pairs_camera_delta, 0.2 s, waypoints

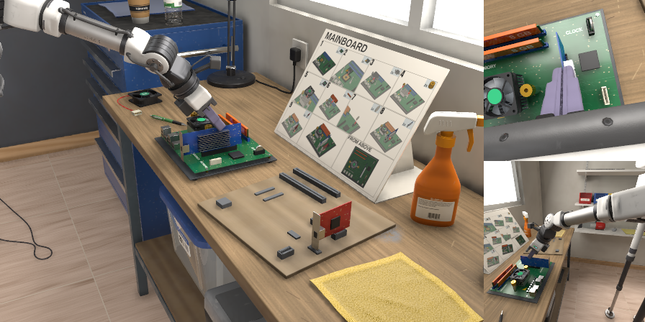R -55 -87 1243, 53 61 59, 44 40 -81, 1. Base. Camera 1363, -1 -90 -44

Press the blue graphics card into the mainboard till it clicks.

rotation rx=-0.1 ry=-0.2 rz=+0.3 grip=+15 | base forward=+0 left=+0 turn_left=+0.0
